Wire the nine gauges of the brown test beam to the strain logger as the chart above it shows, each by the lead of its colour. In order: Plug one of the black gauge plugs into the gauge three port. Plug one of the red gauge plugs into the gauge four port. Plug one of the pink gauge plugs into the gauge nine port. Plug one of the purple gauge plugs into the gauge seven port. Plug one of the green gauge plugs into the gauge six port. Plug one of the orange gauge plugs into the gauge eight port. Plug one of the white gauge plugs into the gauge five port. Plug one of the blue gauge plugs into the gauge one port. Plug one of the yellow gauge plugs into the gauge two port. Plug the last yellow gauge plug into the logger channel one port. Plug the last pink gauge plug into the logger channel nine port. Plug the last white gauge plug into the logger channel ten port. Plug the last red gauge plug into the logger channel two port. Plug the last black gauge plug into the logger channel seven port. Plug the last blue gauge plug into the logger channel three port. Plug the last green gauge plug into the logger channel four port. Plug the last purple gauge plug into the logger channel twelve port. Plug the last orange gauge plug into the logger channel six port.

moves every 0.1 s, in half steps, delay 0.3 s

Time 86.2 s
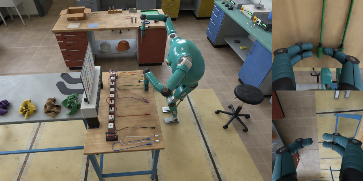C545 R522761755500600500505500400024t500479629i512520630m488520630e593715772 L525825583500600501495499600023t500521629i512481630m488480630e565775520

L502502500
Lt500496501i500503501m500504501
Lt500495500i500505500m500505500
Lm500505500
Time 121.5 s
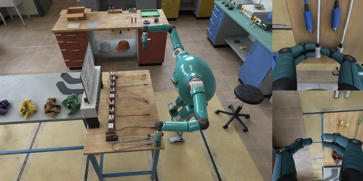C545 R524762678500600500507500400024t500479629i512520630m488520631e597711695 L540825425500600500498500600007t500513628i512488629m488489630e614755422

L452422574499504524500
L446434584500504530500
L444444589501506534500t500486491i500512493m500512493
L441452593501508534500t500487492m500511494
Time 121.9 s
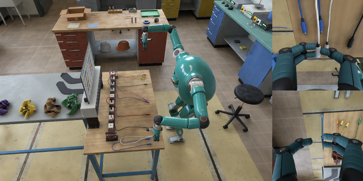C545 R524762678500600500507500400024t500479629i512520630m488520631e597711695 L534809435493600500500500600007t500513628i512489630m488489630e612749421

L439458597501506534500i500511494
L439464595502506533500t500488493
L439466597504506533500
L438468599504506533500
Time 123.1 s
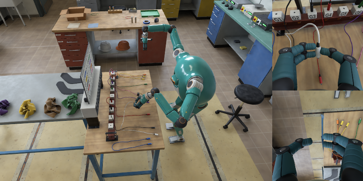C545 R524762678500600500507500400024t500479629i512520630m488520631e597711695 L492783498426566509513502599007t500514628i512489630m488490630e576773439

L417488580507508551500e477564570
L410494573507506553500e484568577
L400506555507506553500e489566583
L394518540506504547500e488560589
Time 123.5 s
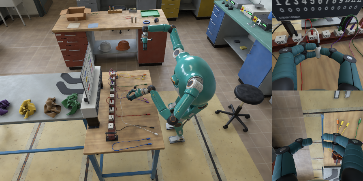C545 R524762678500600500507500400024t500479629i512520630m488520631e597711695 L474778518408537515517502598007t500513628i512489630m488490629e567785454

L402532527501502526500
L413538519
L432536509500500502500
L455538504e491512551
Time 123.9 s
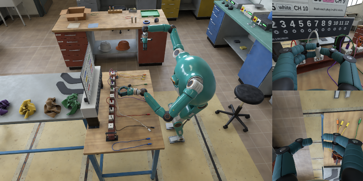C545 R524762678500600500507500400024t500479629i512520630m488520631e597711694 L452779530402502520520504598006t500513629i512489630m488490630e562796473

L476528497e500512532
Lt500483489i500515492m500514492e503506510
Lt500486492i500512494m500512494
Lt500487492m500511494
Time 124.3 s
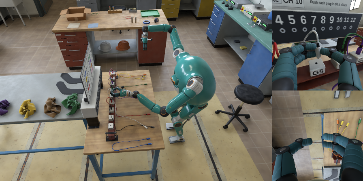C545 R524762678500600500507500400024t500479629i512520630m488520631e597711695 L439786533402501520520505598006t500513629i512489630m488490630e559797483

hold
hold
hold
L498506498498500500500
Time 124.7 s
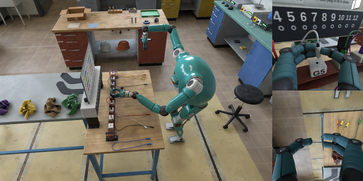C545 R524762678500600500507500400024t500479629i512520630m488520631e597711695 L439786532402501520520505598007t500514629i512489630m488490630e560797484

L499514496
L501516496498500502500
L500514498
L500512500500500500500
L500512500
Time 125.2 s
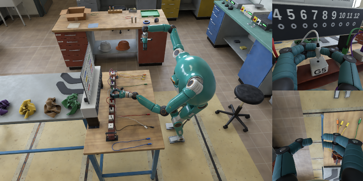C545 R524762678500600500507500400024t500479629i512520630m488520631e597711695 L438789531402500520520507598007t500514629i512489630m488490630e560798484

L498514498
L498516498
L498516498t500484490i500514492m500512493
Lt500483489i500515491m500514492
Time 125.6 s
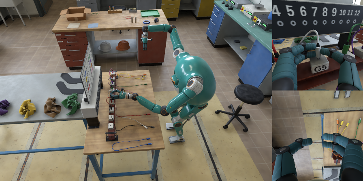C545 R524762678500600500507500400024t500479629i512520630m488520631e597711695 L438791531402500520520507598007t500514629i512489630m488490630e561799485

Lt500481487i500517490m500515491
hold
hold
L499514496
L499522494
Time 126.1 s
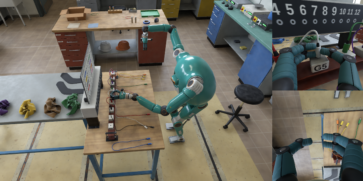C545 R524762679500600500507500400024t500479629i512520630m488520631e597711695 L438792531402500520520507598007t500513629i512489630m488490630e561800486

L499526494
L497528494
L497528494
L497524496498498498500
L497526494496498497500
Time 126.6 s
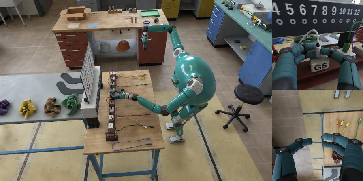C545 R524762679500600500507500400024t500479629i512520630m488520631e597711695 L438793531402500520520507598007t500513629i512489630m488490630e562800487

L497530494494498497500
hold
L497532494
L497534494
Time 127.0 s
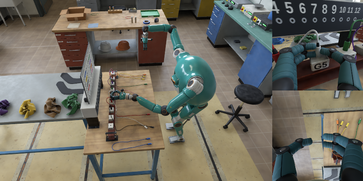C545 R525762679500600500507500400024t500479629i512520630m488520631e597711695 L438793531402500520520509598007t500513629i512489630m488490630e562800487

hold
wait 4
L498502502498500498500t500490494i500509496m500508496
L502502502t500501500i500501500m500501500
Lt500502500i500499500m500499500
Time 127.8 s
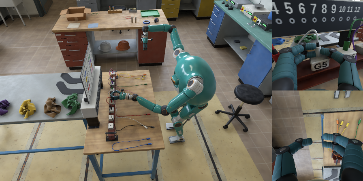C545 R525762679500600500507500400024t500479629i512520630m488520631e597711695 L438793531402500520520509598007t500513629i512489630m488490630e562801487

Lt500503500i500498500m500498500
Lt500503500i500497500m500496500
Lt500506500i500493500m500492500
Lt500504500i500492500m500491500
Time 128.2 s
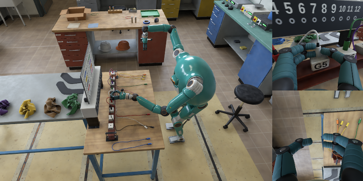C545 R524762678500600500507500400024t500479629i512520630m488520631e597711694 L439793531402501520520510598011t500516629i512487631m488489630e562800486

R500502500 Lt500503500m500491500
Li500498500
L504500499m500496500
L527498492
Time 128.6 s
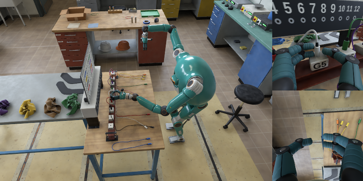C545 R524761679500600500507500400024t500479629i512520630m488520631e597711695 L439793532402501520520510597022t500521629i512480631m488481630e562800486

L555494481500498498500m500501500
L579490464499498490500m500503500e540500414
L596488448497500477500
L591488439493500459500
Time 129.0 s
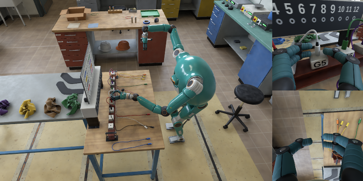C545 R524762679500600500507500400024t500479629i512520630m488520631e597711695 L443793530402501520520510598026t500521629i512479631m488476630e566803481

L581490436491500444500
L572490433490500438500
L562492432488500438500e490390422
L556490427488500438500
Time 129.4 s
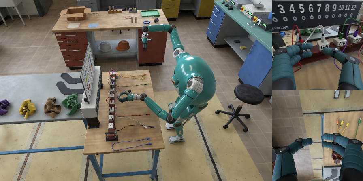C545 R524761678500600500507500400024t500479629i512520630m488520631e597711694 L463790519405524518521508597025t500521629i512480631m488479630e571791456

L552492424490500436500
L551492422490496436500
L549492420490492438500
L551496420490492438500
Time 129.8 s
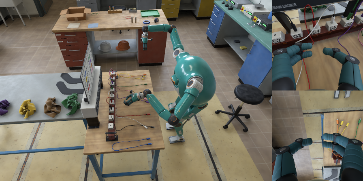C545 R524762678500600500507500400024t500479629i512520630m488520631e597711695 L477790504425565514524506597025t500521629i512480631m488479630e570770442

L552500416492490438500
L556504411494486441500
L561508405493484445500
L563514404496484457500e526458475
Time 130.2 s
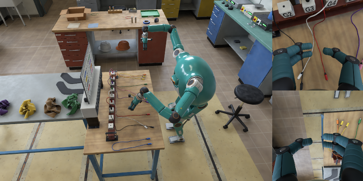C545 R524762679500600500507500400024t500479629i512520630m488520631e597711695 L490790486462592506521503598025t500521629i512480631m488479630e568758440

L566518400498484471500e550456460
L568522402500482486500e569468455
L567528404501482496500
L565534404500482500500
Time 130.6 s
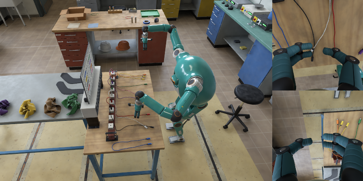C545 R524762679500600500507500400024t500479629i512520630m488520631e597711695 L504792465496600500510500599025t500521629i512480631m488479630e574750434

L564542410500482500500
L557552423500482500500
L544556439500482500500
L530558460500488498500
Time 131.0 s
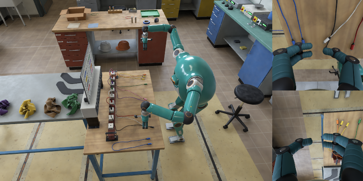C545 R524762678500600499507499400024t500479629i512520630m488520631e597711695 L519799444500600500496500600025t500521629i512480631m488479630e594744425

L513548481500494500500
L505530493
L502510498498498500500
hold
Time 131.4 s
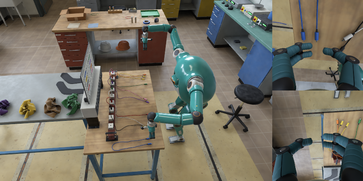C545 R524762678500600500507500400024t500479629i512520630m488520631e597711695 L528811433501600501486499599025t500521629i512480631m488479630e601743423

hold
hold
L486512502
L471526504
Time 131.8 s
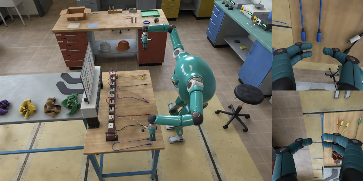C545 R524762679500600500507500400024t500479629i512520630m488520631e597711695 L528814432500600500484500599025t500521629i512480631m488479630e601743423

L473546506
L481556506
L489540505500498502500
L496514503
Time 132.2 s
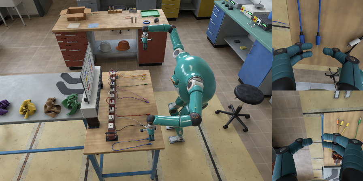C545 R524762678500600500507500400024t500479629i512520630m488520631e597711695 L525817432501600500484500599025t500521629i512480631m488479630e598747424

L500506502500500500500
L498506500
L498506500
hold
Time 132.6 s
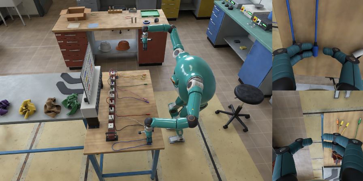C545 R524762678500600500507500400024t500479629i512520630m488520631e597711695 L522825433500600500484500599025t500521629i512480631m488479630e595753425

Li500501500m500501500
Lt500497499i500502499m500502499
Lt500496498i500503499m500503499
hold
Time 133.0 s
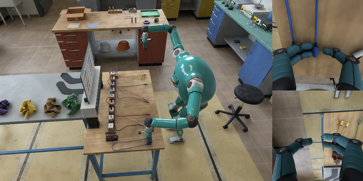C545 R524762679500600500507500400024t500479629i512520630m488520631e597711695 L522825433500600500484500599024t500521629i512480630m488480630e595754425

Lt500498500
Lt500503502i500498502m500498502
Li500497502
Lt500504502
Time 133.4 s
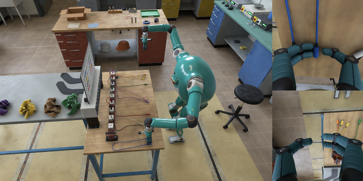C545 R524762678500600500507500400024t500479629i512520630m488520631e597711695 L522825433500600500484500599018t500518627i512482629m488482629e595754425

L502504500t500497502i500502502m500502502
L502504500t500495501i500504501m500504501
hold
Lt500496500i500505500m500505500
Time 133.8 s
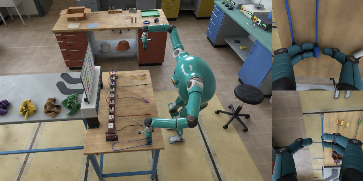C545 R524762679500600500507500400024t500479629i512520630m488520631e597711695 L522825433500600500484500599021t500520629i512481630m488481630e595754425

Lt500497500i500505500m500505500
Li500505500m500505500
Lt500499498i500502499m500502499
Lt500491494i500507496m500507496
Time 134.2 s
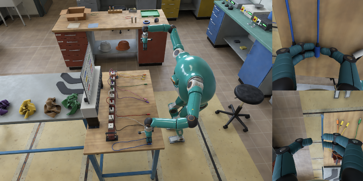C545 R524762679500600500507500400024t500479629i512520630m488520631e597711695 L522825433500600500484500599012t500515629i512486630m488485630e595754425

Lt500484489i500513492m500513492
Lt500483488i500514492m500514492
Lt500483489i500515492m500515492
Li500516492
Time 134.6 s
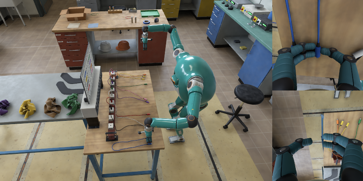C545 R524762678500600500507500400024t500479629i512520630m488520631e597711695 L522825433500600500484500599009t500514628i512488629m488488629e595754425

hold
hold
L500480502
L496454501
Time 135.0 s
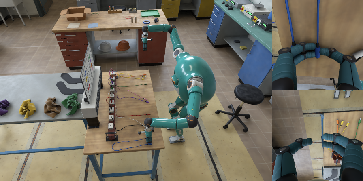C545 R524762678500600500507500400024t500479629i512520630m488520631e597711695 L522825433500600500484500599007t500512628i512488629m488488629e595754425

L480422501500504502500t500486492i500513493m500512494
L465404503499510504500t500489493i500511494m500510495
L451400504500514518500
L439408504498518532500
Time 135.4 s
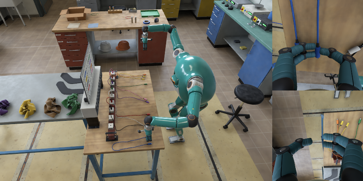C545 R524762678500600500507500400024t500479629i512520630m488520631e597711695 L520816434499600500485500599007t500512628i512488630m488488630e594750425

L429418505498522542500
L420426508500522548500
L418436507501520551500t500487493i500512494m500511494
L418444507503520553500t500486491i500513493m500513493
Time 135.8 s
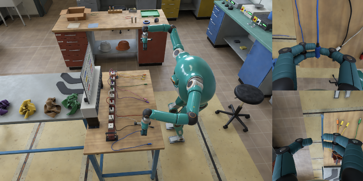C545 R524762679500600500507500400024t500479629i512520630m488520631e597711695 L506795435478597501499499600007t500513628i512488630m488488630e593745425

L420456510505520555500t500484489i500515491m500514492
L422466510506520557500t500483488i500516490m500515491
L426476510509518556500t500482488i500517490m500516491
L426486512511516556500
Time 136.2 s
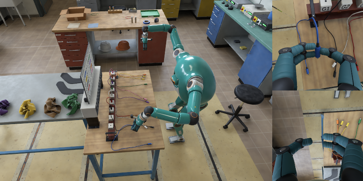C545 R524762678500600500507500400024t500479629i512520630m488520631e597711695 L488782437442581509515500599007t500513628i512488630m488489630e595746425

L425496516513514556500
L427504519515510556500
L425512520514506558500
L422522522515502556500
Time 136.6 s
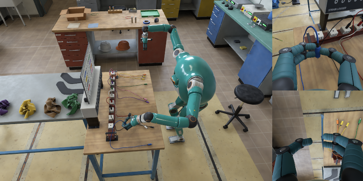C545 R524762678500600500507500400024t500479629i512520630m488520631e597711695 L472777440419554521526501596007t500513628i512489630m488489630e594755425

L424530524512498548500
L430534525509498538500
L444536523505500521500
L459534517
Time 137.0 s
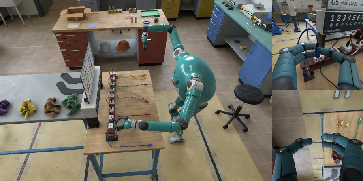C545 R524762678500600500507500400024t500479629i512520630m488520631e597711695 L453780444405510529529502596006t500513628i512489630m488489630e582785443

L479518507t500485491i500514492m500513493
Lt500488493i500512493m500511494
hold
Lt500487493
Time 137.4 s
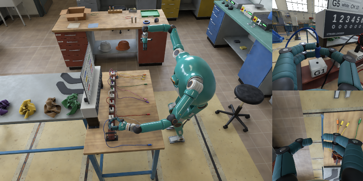C545 R524762679500600500507500400024t500479629i512520630m488520631e597711695 L444786448404500529529502596007t500513628i512489630m488489630e571790455

hold
hold
L502504500498500502500
L504510499496500501500
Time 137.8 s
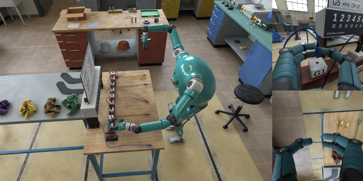C545 R524762678500600500507500400024t500479629i512520630m488520631e597711695 L444786448404500529529503596007t500513629i512489630m488489630e571790455

L502514498
L500512500
L500512500
L500512500
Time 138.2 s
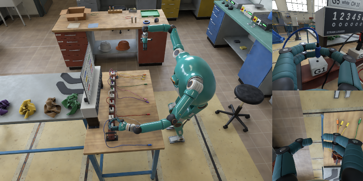C545 R524762678500600500507500400024t500479629i512520630m488520631e597711695 L445788447404500528528505596007t500513629i512489630m488489630e571791456

L500514500
L500516500
L500516500500500500500t500485490i500513492m500512493
Lt500483489i500515491m500514492
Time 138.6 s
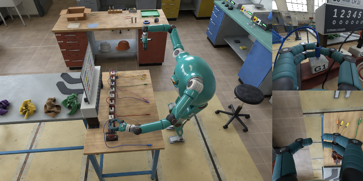C545 R524762679500600500507500400024t500479629i512520630m488520631e597711695 L445790447404500528528505596007t500513629i512489630m488489630e571792457

Lt500481487i500516490m500515491
hold
Lt500482488
hold
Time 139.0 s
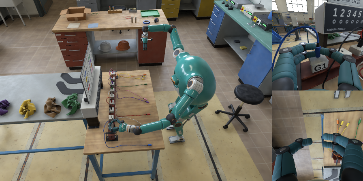C545 R524762679500600500507500400024t500479629i512520630m488520631e597711695 L445791447404499528528505596007t500513629i512489630m488489630e570792458

hold
L500516498
L500522498500500498500
L500526498
L500528498
L500530498
